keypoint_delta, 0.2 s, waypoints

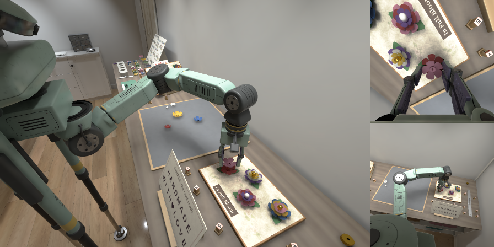R 143 470 420, 0 100 0, -97 0 24, 45. Base. Camera 1406, -2 58 81, 100 4 0

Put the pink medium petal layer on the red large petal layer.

R499509499495500503503499500 B500500500
